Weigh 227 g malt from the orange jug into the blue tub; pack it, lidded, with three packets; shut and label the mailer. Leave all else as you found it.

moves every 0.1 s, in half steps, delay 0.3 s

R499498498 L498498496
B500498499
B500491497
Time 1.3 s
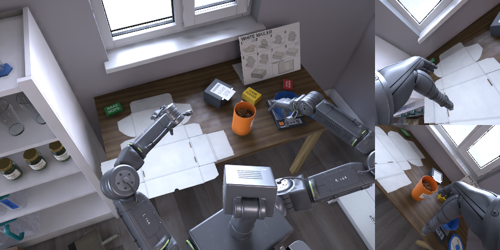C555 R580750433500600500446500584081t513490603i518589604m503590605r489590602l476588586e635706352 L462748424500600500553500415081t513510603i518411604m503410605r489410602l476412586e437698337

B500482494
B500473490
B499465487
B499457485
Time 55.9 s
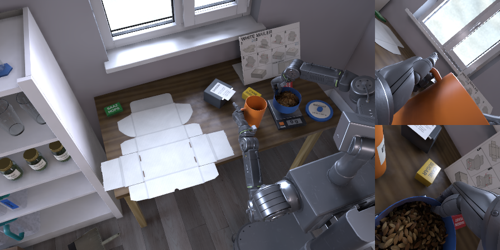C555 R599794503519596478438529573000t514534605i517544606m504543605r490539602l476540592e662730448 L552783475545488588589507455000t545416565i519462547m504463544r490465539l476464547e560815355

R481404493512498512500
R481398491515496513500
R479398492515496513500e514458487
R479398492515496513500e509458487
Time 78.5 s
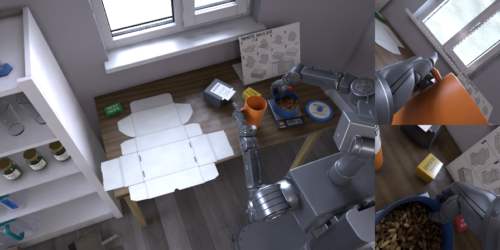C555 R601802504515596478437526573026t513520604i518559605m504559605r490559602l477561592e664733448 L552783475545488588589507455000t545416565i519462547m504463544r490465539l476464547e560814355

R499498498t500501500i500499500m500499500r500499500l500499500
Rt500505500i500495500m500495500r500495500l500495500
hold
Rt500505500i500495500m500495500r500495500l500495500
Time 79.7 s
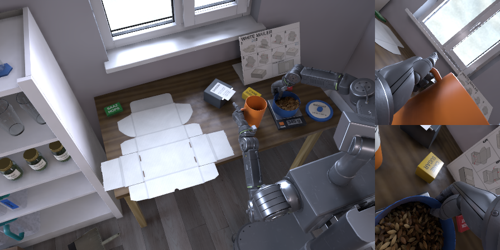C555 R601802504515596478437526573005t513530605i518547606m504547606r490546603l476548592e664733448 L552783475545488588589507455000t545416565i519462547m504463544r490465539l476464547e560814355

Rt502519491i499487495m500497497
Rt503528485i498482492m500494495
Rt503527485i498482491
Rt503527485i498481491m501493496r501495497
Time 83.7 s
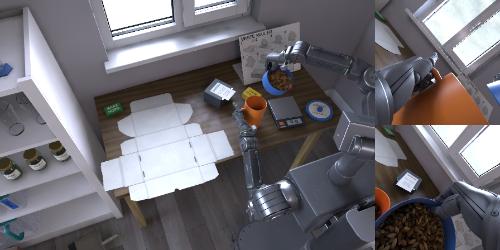C555 R578751502494600505432492573000t513533604i518544606m503543605r490539602l476540592e662711443 L552783475545488588589507455000t545416565i519462547m504463544r490465539l476464547e560814355

R418492490509498505500
R418492490510500507500e431502494
R418490490510500507500e430502491
R420490489508498507500e431504488
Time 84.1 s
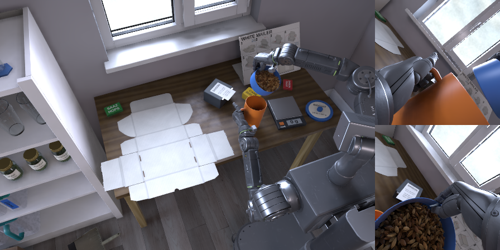C555 R564750501489599510431486571000t513533604i518544606m503543605r490539602l476540592e652711444 L552783475545488588589507455000t545416565i519462547m504463544r490465539l476464547e560814355

R428490487510498508500i498480490r501497498
R439488488512498512500
R460484485518500516500
R479478483520500519500
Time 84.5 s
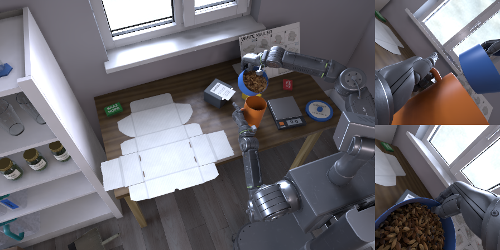C555 R549749500485598515431479570000t513533604i518544606m503543605r490539602l476540592e640711442 L552783474545487588589507455000t545416565i519462547m504463544r490465539l476464547e560814355

R497476479524500522500
R510476478524500524500t501528485r500498499
R512482479521498521500
R512486483517498517500
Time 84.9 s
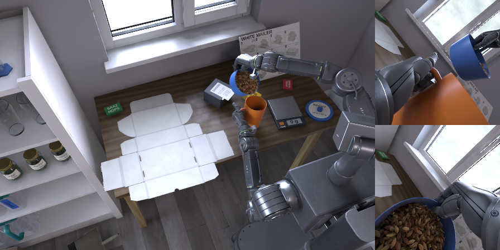C555 R542746498476594525434465567000t513533604i518544606m503543605r490539602l476540592e636710441 L552783475545487588589507455000t545416565i519462547m504463544r490465539l476464547e560814355

R508490488510500511500e520502504
Re507500501
hold
hold
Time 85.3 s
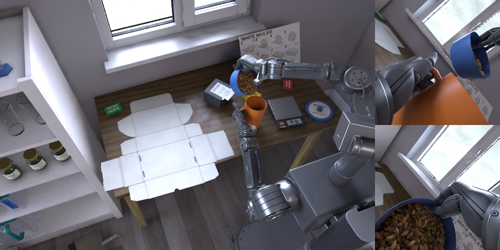C555 R543743496465586536439450561000t513533604i518544606m503543605r490539602l476540592e643707441 L552783474545487588589507455000t545416565i519462547m504463544r490465539l476464547e560814355

hold
hold
hold
hold
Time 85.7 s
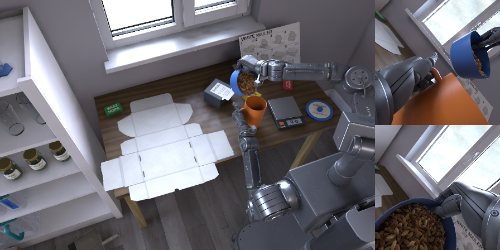C555 R543743496463585537440448561000t513533604i518544606m503543605r489539602l476540592e645707441 L552783474545487588589507455000t545416565i519462547m504463544r490465539l476464547e560814355

R503498497
hold
hold
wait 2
R502498495503500503500
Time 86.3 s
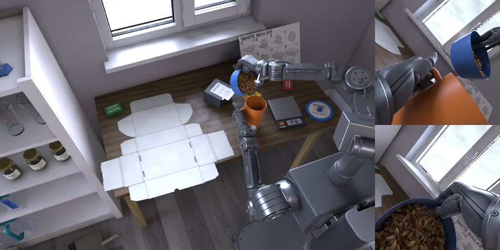C555 R544743496464585537440448561000t513533604i518544606m503543605r489539602l476540592e645707441 L552783474545487588589507455000t545416565i519462547m504463544r490465539l476464547e560814355

R503498492507500506500
R504498489508500507500
R506498489509500509500
R506496489509500509500
R506498489509498509500
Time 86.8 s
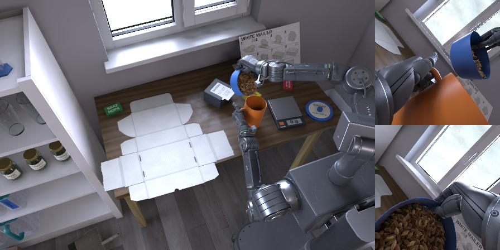C555 R544743496462584539441446560000t513533604i518544606m503543605r489540602l476540592e646708442 L552783474545487588589507455000t545416565i519462547m504463544r490465539l476464547e560814355

R508496488509498509500
R508494488509500509500
R508494488509500509500
R508492488509500509500
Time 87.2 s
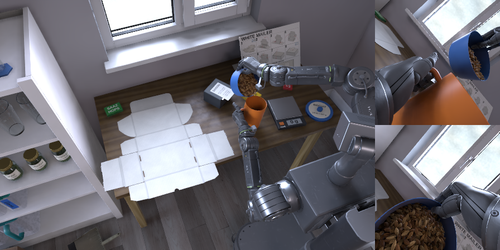C555 R544743494458580543444440557000t513533604i518544606m503543605r489540602l476540592e649712444 L552783475545487588589507455000t545416565i519462547m504463544r490465539l476464547e560814355

R508494488510500507500
R509494487510500508500
R509494487509500509500e513518505
R509494487509500509500e515516504
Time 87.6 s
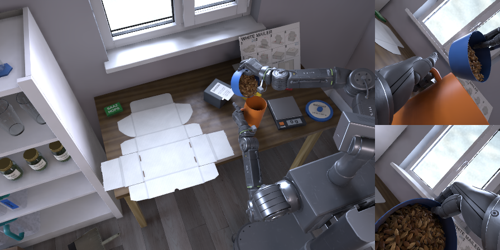C555 R545743493453575547447434553000t513533604i518544606m503543605r489540602l476540592e652716445 L552783474545487588589507455000t545416565i519462547m504463544r490465539l476464547e560814355

Re508510503
hold
hold
hold
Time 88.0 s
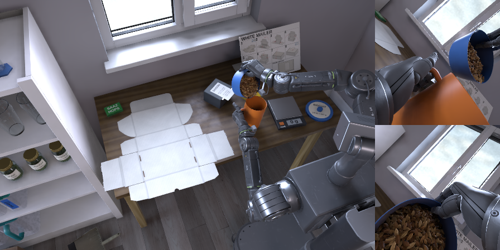C555 R547742492449569551451428549000t513533604i518544606m503543605r489540602l476540592e655719446 L552783475545488588589507455000t545416565i519462547m504463544r490465539l476464547e560815355

Ri498480490r500499500
hold
hold
Rm501495498r501497499
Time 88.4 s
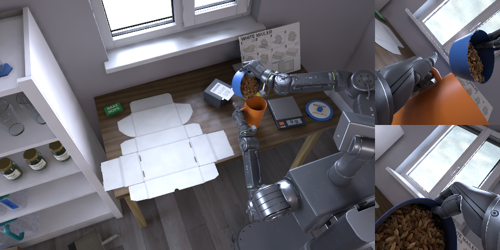C555 R547742491449568552452427548000t513533604i518544606m503543605r489540602l476540592e655720447 L552783475545487588589507455000t545416565i519462547m504463544r490465539l476464547e560814355

hold
hold
R499496494503500501500
R500496491504500505500
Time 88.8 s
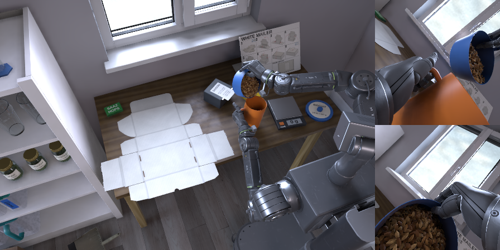C555 R547742491449568552452427548000t512533604i518543606m503543605r489540603l476540592e655720447 L552783475545487588589507455000t545416565i519462547m504463544r490465539l476464547e560814355

R499496489507500506500
R499496489505500506500
R500496491504500505500
hold
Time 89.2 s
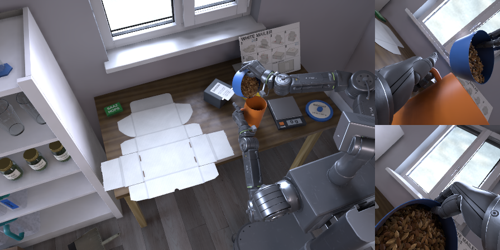C555 R547741491448567553453426547000t512533604i518543606m503543605r489540603l476540592e655721447 L552783475545487588589507455000t545416565i519462547m504463544r490465539l476464547e560814355

hold
hold
R502496495503500501500
R503496492503500503500
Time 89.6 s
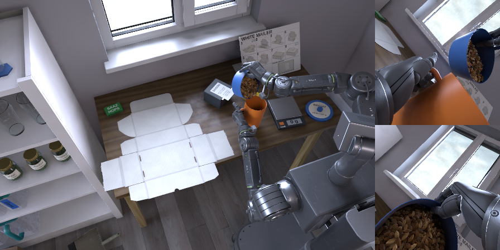C555 R547741490446564555455423545000t512533604i518543606m503543605r489540603l476540592e656723447 L552783475545487588589507455000t545416565i519462547m504463544r490465539l476464547e560814355

R505496491504500505500
R505496491504500505500
R506496493505500506500
R505496491507500506500
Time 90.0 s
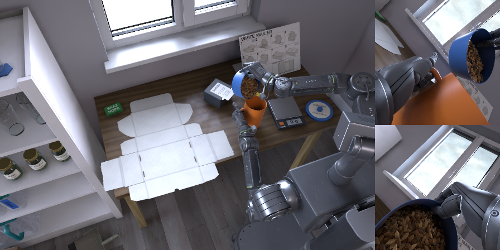C555 R547741489445563555456422544000t512533604i518543606m503543605r489540603l476540592e656723447 L552783475545487588589507455000t545416565i519462547m504463544r490465539l476464547e560814355

hold
R502496495
hold
hold
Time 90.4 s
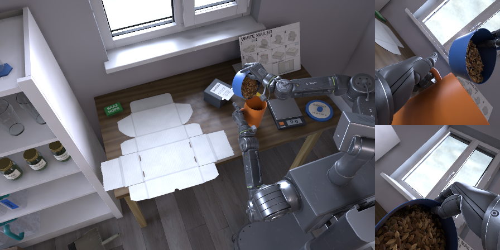C555 R548741489443559558459419542000t512533604i518543606m503543605r489540603l476540592e657726448 L552783475545488588589507455000t545416565i519462547m504463544r490465539l476464547e560814355

R502496495501500502500
R504496494
R506496493503500503500
R506496493504500505500
R506496493504500505500
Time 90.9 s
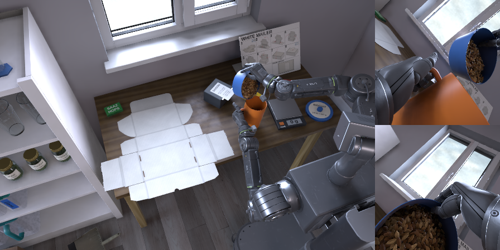C555 R548741488443558558459418541000t512533604i518543606m503543605r489540603l476540592e658727448 L552783475545487588589507455000t545416565i519462547m504463544r490465539l476464547e560814355

R504496494504500505500
Rt502528485r501496498e500500500
hold
hold
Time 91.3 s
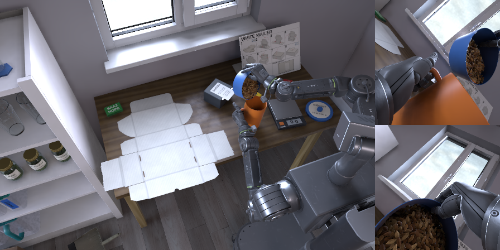C555 R549740488441555559461416539000t512533604i518543606m503543605r489540603l476540592e659728448 L552783475545487588589507455000t545416565i519462547m504463544r490465539l476464547e560814355

hold
R504498494503500501500
R507496490504500505500
R508496490505500506500
R507496490507500506500
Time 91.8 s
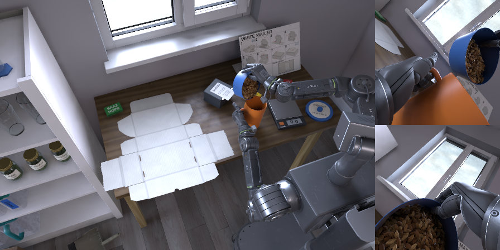C555 R549740488441554560462416538000t512532604i518543606m503543605r490540603l476540592e659728448 L552783475545487588589507455000t545416565i519462547m504463544r490465539l476464547e560814355

R506498493
hold
hold
Rt503529485m501496498
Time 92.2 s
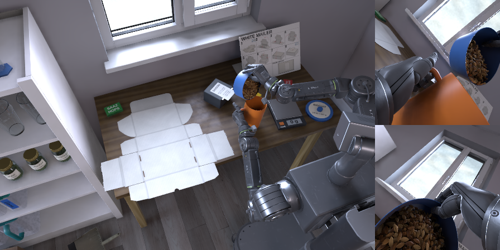C555 R550740487439550561465414536000t512532604i518543606m503543605r490540603l476540592e660730448 L552783475545487588589507455000t545416565i519462547m504463544r490465539l476464547e560814355

hold
hold
hold
Rt503529484m500497498
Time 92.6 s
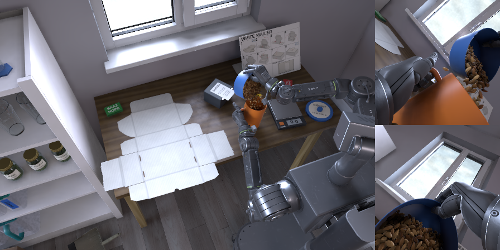C555 R550740487439549562465413535000t512532604i518543606m503543605r490540603l476540592e660731448 L552783475545488588589507455000t545416565i519462547m504463544r490465539l476464547e560814355

hold
hold
hold
hold
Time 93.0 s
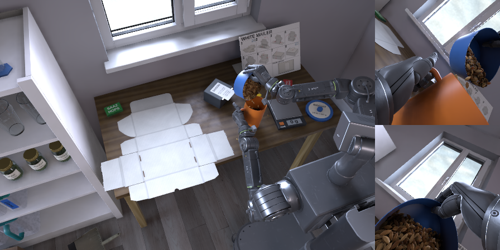C555 R550740487439549562465413535000t513533604i518543606m504543605r490540603l476540592e660731448 L552783475545487588589507455000t545416565i519462547m504463544r490465539l476464547e560814355

hold
hold
hold
hold
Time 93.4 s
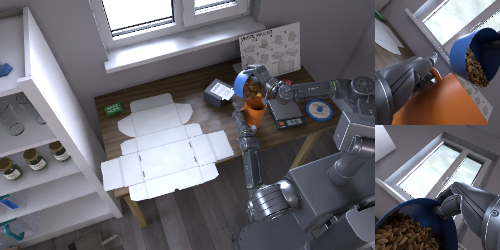C555 R550740487439549562465413535000t513533604i518543606m504543605r490540603l476540592e660731448 L552783475545487588589507455000t545416565i519462547m504463544r490465539l476464547e560814355

hold
hold
hold
hold
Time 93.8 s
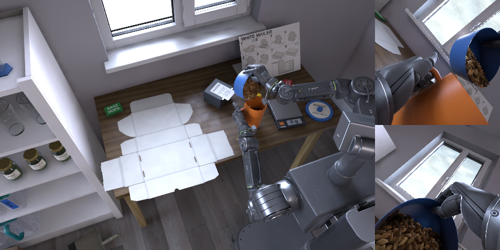C555 R550740487439549562465413535000t513533604i518543606m504543605r490540603l476540592e660731448 L552783475545487588589507455000t545416565i519462547m504463544r490465540l476464547e560814355

hold
hold
R499496498497500499500
R496498500496500495500
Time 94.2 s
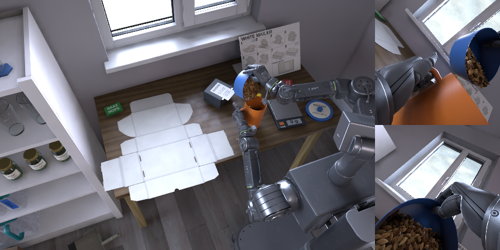C555 R550740487439549562465413535000t513533604i518543606m504543605r490540603l476540592e660731448 L552783475545487588589507455000t545416565i519462547m504463544r490465539l476464547e560814355

R493498503492500493500
R488500508488500488500
R484502514483500483500
R482504517479500479500
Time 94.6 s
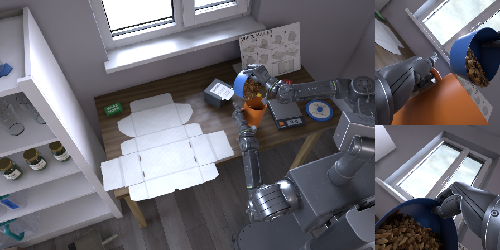C555 R550740487439550561465414536000t513533604i518543606m504543605r490540603l476540592e660730448 L552783475545487588589507455000t545416565i519462547m504463544r490465540l476464547e560814355

R479506521475500474500e464440488
R475506523471500471500i498480489m500497499e454430482
R476504524470500470500e447424476
R478506524470500470500e440424471
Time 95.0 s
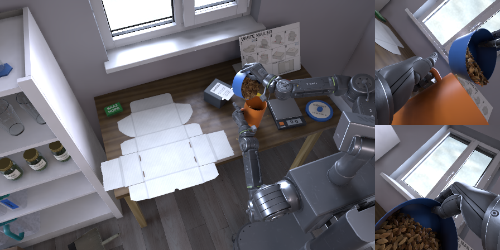C555 R547741489444561557457421543000t513533604i518543606m504543605r490540603l476540592e657725448 L552783475545487588589507455000t545416565i519462547m504463544r490465539l476464547e560814355

R481506522470500470500e435432469
R482508519469502470500e431450470
R484508518469502470500e433478480
R492510517469502472500e439498488
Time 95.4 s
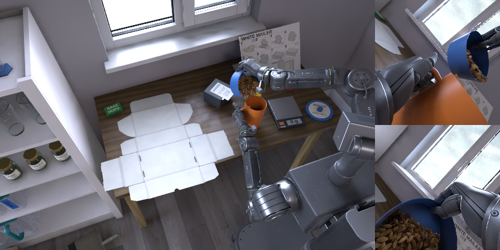C555 R544744494456578544445438555000t513533604i517543606m504543605r490540602l476540592e649713444 L552783475545487588589507455000t545416565i519462547m504463544r490465540l476464547e560815355

R515514513472500473500
R540514510474500477500
R571510507478500481500
R595508505480502485500
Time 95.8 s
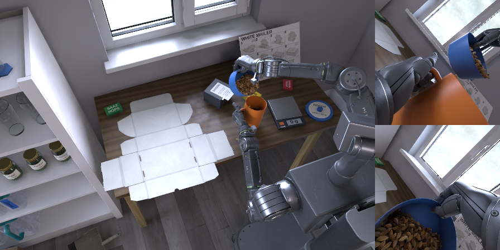C555 R541747498472591530436459565000t513533604i517543606m504543605r490540602l476540592e638708440 L552782474545487588589507455000t545416565i519462547m504463544r490465540l476464547e560814355

R608508505483502486500e573498510
R611508506483502486500e573498506
R611508506482502484500
R610508504482504484500
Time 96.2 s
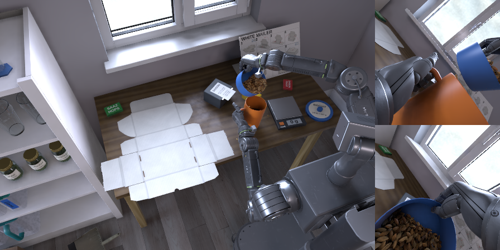C555 R551749499483597517432476570000t513533604i517544606m504543605r490540602l476540592e642709442 L552783475545487588589507455000t545416565i519462547m504463544r490465540l476464547e560814355

R610510504482504484500
R608512505483504486500
R593522505484502485500e548512500
R574532503485502487500e534514502
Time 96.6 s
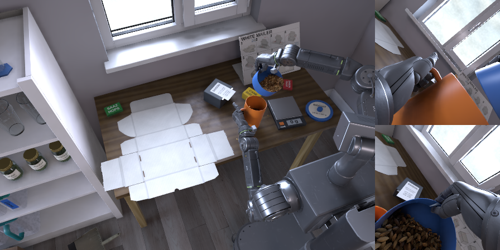C555 R570751501491599507432488572000t513533604i517544606m504543605r490540602l476540592e655709442 L552783474545487588589507455000t545416565i519462547m504463544r490465539l476464547e560815355

R554540502489502490500e520514504
R538544500490502492500
R526546499492502493500
R517548499492502493500
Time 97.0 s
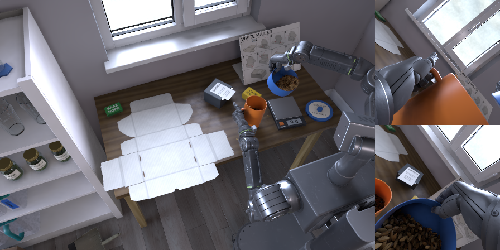C555 R587755502498600498433500574000t513533604i517544606m504543605r490540602l476540592e665710442 L552782475545488588589507455000t545416565i519462547m504463544r490465540l476464547e560814355

R513550499492502493500
R511552499492500493500
R511552499492500493500
R510552498493502494500
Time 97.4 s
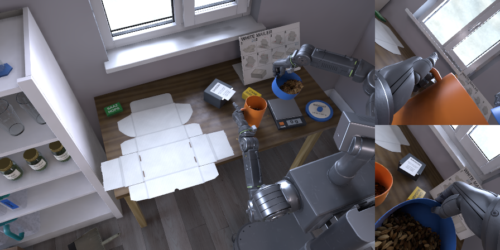C555 R593763502502600493434506575000t513533604i517544606m504543605r490540602l476540592e668714443 L552783475545488588589507455000t545416565i519462547m504463544r490465539l476464547e560814355

R510550498493502494500e492520506
R510550498493502494500e490520507
R510550498495500494500e490522507
R510552498495500494500e490524507
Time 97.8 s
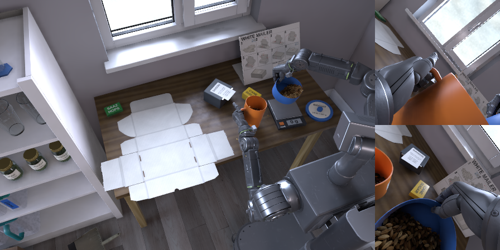C555 R595773503506599489434512574000t513533604i517544606m504543605r490540602l476540592e667718445 L552783475545488588589507455000t545416565i519462547m504463544r490465540l476464547e560814355

R510552498493500494500e488526508
R508550498493502494500e487524506
R510552498493502494500e486528509
R510552498495502494500e486530509
